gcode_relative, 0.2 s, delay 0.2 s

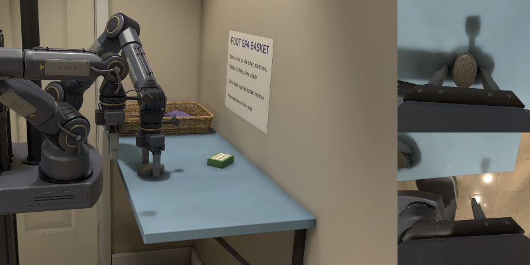R 180 -361 142, 0 0 -100, 0 -100 0, 36. L 318 -148 16, 0 0 -100, 21 -98 0, 76. Base. Camera 49 -1615 538, 27 93 -26, 96 -27 4

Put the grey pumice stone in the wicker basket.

T2 G91 G1 X0.4 Y-0.1 Z0.1 A0.0 B0.0 C0.0 S69.4
